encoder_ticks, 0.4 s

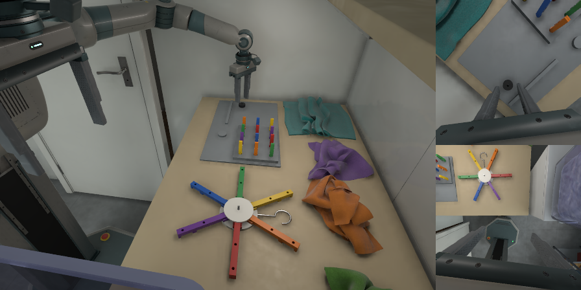R joints 124 25 -96 124 -60 81 -85, 411 -53 358, 0 0 -100, 0 -100 0, 128. L joints 93 76 -114 67 99 -71 -38, 516 739 59, 0 0 -100, -47 -88 0, 48. Torso joints 767. Base. Camera 753 -278 592, -27 74 -62, 95 32 -3
3455,2334,960,3455,1371,2973,1077,128,3109,2911,746,2813,3178,1245,1611,48,767,0,0,2048

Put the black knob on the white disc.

3456,2334,960,3455,1371,2972,1077,128,3061,2893,746,2788,3197,1288,1599,48,767,0,0,2048
